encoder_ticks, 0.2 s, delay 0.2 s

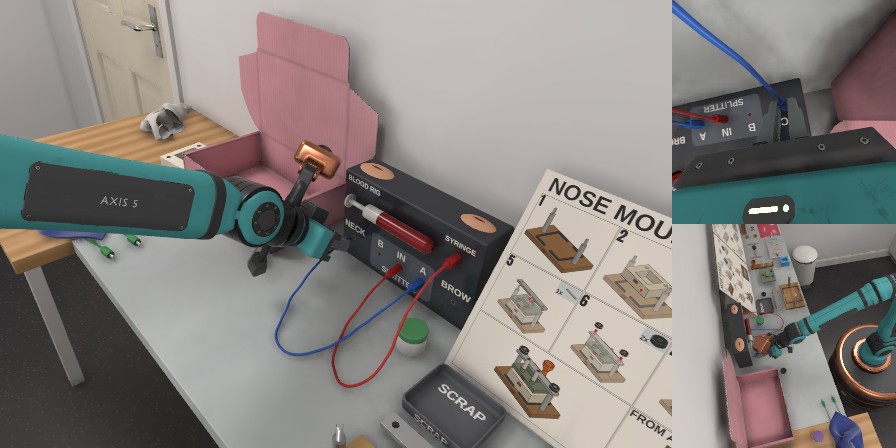R joints -19 2 116 -10 9 10, 773 243 53, 76 24 -60, -30 95 0, 12. Camera 470 -371 554, 36 75 -56, 91 -42 3
1829,2074,3370,1939,2147,2167,12

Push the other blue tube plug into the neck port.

1829,2087,3356,1944,2149,2162,0
